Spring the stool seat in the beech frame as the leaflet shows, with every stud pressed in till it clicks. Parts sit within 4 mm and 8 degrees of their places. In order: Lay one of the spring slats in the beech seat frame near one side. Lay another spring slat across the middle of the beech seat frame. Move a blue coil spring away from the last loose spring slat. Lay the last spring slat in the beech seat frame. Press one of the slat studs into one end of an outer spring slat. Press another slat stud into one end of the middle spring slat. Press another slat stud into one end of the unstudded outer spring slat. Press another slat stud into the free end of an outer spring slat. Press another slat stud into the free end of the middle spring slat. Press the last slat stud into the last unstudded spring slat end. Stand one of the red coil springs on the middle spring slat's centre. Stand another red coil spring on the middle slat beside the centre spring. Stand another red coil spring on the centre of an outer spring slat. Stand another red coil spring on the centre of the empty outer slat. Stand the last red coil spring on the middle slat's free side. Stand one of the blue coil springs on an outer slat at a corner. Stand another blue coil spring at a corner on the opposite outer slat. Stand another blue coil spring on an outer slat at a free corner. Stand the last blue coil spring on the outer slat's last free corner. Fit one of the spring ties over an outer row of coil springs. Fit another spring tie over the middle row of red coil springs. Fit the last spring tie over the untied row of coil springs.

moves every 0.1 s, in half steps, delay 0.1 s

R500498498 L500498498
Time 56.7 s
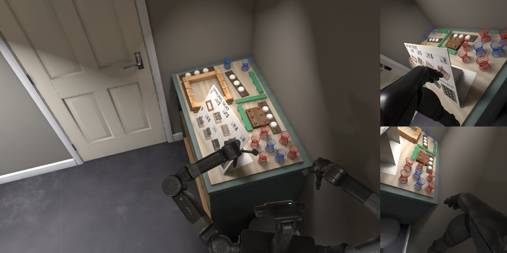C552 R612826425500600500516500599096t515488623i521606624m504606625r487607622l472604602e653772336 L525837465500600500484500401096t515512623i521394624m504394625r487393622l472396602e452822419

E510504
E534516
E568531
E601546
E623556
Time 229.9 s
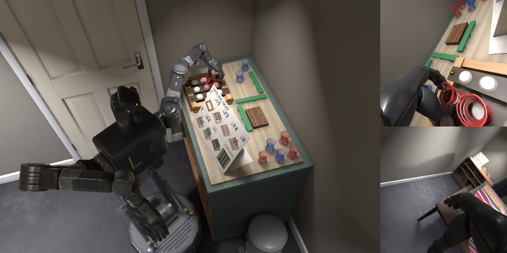C552 R440783361500600500568500426096t515488623i521606624m504606625r487607622l472604602e344729383 L510867635500600500409500541040t515480624i524425625m507426625r490457556l478458551e457804581

hold
Lt500493499i499503499m500503499
Lt499500500i500501500m500501500
Lt500501500i500499500m500499500
Lt500501500i500498500m500498500
Lt500502500i500497500m500498500
Lt500502500i500497500m500497500
Lt500508500i500492500m500492500r500502503l501502502
Lt500508500r500503504l500501502
Lr500502506l500501504
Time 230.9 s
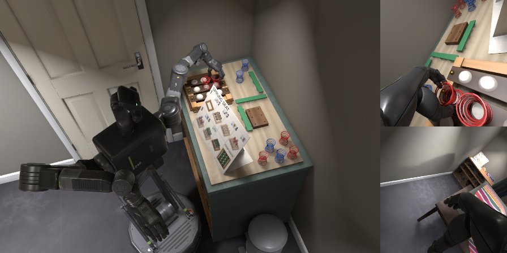C552 R440783361500600500568500426096t515488623i521606624m504606625r487607622l472604602e344729383 L510867635500600500409500541050t515485624i524420625m507421625r490457557l478458551e457805581

Ll500501503
Ll501503504
Lr500500502l501502503
Lr500500502l501501503
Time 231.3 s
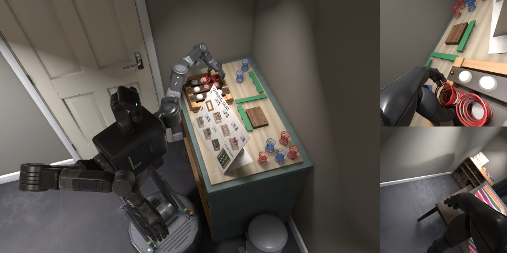C552 R440783361500600500568500426096t515488623i521606624m504606625r487607622l472604602e344729383 L510867635500600500409500541061t515491624i524415625m507416625r490460562l478461556e457805581

L499492496r500500502
L501480494r500500502
L502462492l500499501
L515454477r500500501
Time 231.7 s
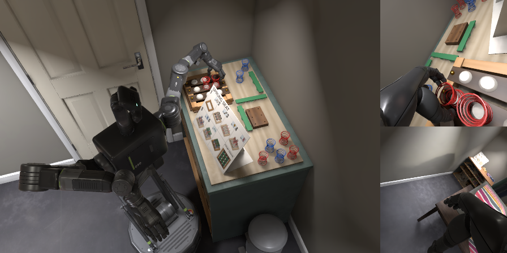C552 R440783361500600500568500426096t515488623i521606624m504606625r487607622l472604602e344729383 L510866635500600500409500541061t515491624i524415625m507416625r490460565l479462558e457804581

L533458452500498498500
L556470422
L573480401500498500500
L583492392500498500500e488466499
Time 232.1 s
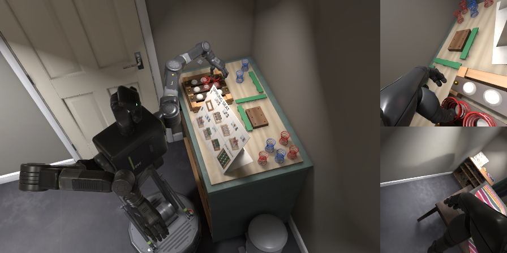C552 R439783361500600500568500426096t515488623i521606624m504606625r487607622l472604602e344729383 L516858628501600500409500541061t515491624i524415625m507416625r490460566l479461559e448797582

L586500390500496500500
L586504388
L586504390500496498500
L583504391500496498500e542470495
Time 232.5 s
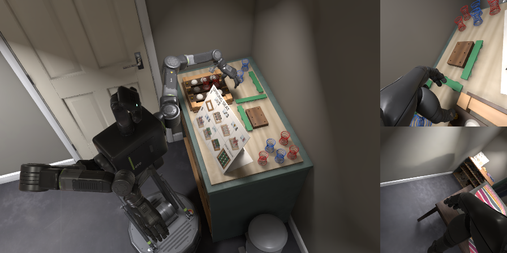C552 R440783361500600500568500426096t515488623i521606624m504606625r487607622l472604602e344729383 L533858607500600501408499539061t515491624i524415625m507416625r490460566l479461559e448790581

L584504390
L584506390500496500500
L586506390
L583506392500496500500
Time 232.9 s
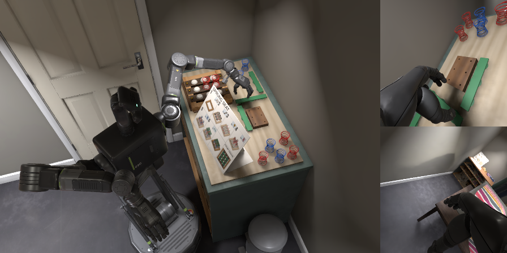C552 R440783361500600500568500426096t515488623i521606624m504606625r487607622l472604602e344729383 L550860585500600501407500536061t515491624i524415625m507416625r490460566l479461559e458784580

L583506392500496500500e590472471
L584504390500496500500e594472464
L584506390500496498500e595482458
L583506392500496498500e592494455
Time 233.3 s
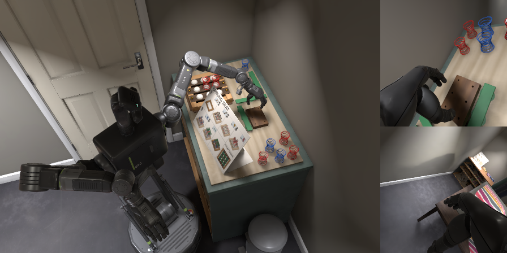C552 R440783361500600500568500426096t515488623i521606624m504606625r487607622l472604602e344729383 L565861567499600501406499534061t515491624i524415625m507416625r490460566l479461559e476778574

L586506390e591502449
L585506392500496500500e587516448
L583512392500496500500
L580514397
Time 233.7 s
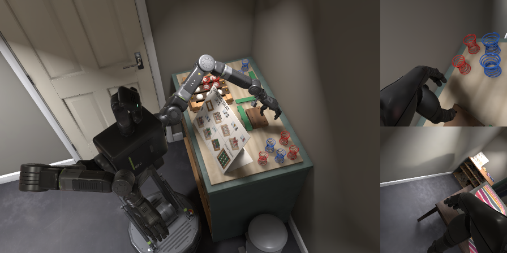C552 R440783361500600500568500426096t515488623i521606624m504606625r487607622l472604602e344729383 L582863546499600501405499532061t515491624i524415625m507416625r490460566l479461559e494779564

L572516405500498498500
L561520419500496498500
L544526442
L526524465
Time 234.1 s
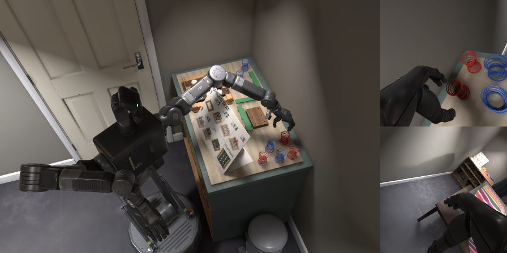C552 R440783361500600500568500426096t515488623i521606624m504606625r487607622l472604602e344729383 L598866526499600500405499530061t515491624i524415625m507416625r490460566l479461559e507791556

L510512484
hold
hold
hold
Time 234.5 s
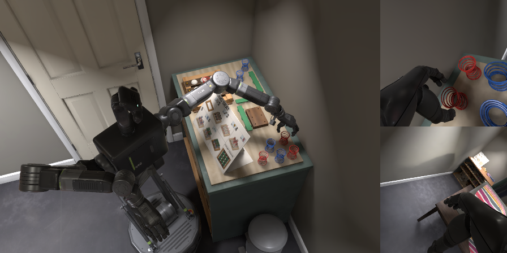C552 R440783361500600500568500426096t515488623i521606624m504606625r487607622l472604602e344729383 L602871520499600501404499529061t515491624i524415625m507416625r490460566l479461559e510797552

L500510500
L502524502498500500500
L502532502
L500528500
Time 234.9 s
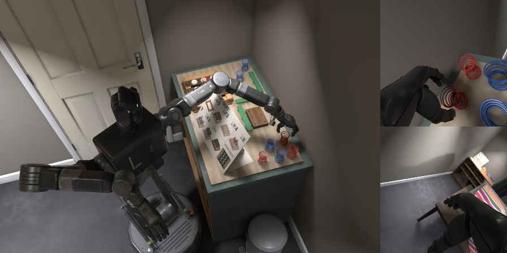C552 R440783361500600500568500426096t515488623i521606624m504606625r487607622l472604602e344729383 L602873520500600500404500529061t515491624i524415625m507416625r490460566l479461559e511797552

L498522498
L498514498
hold
L498500498
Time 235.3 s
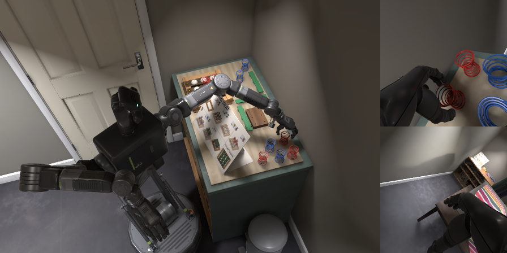C552 R440783361500600500568500426096t515488623i521606624m504606625r487607622l472604602e344729383 L603878521500600500404500529061t515491624i524415625m507416625r490460566l479461559e511800551

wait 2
Lt500494500i499506500m500506500
Lt500488500i499512500m500511500
Lt500488500i500512500m500511500
Lt500496500i500501500m500501500
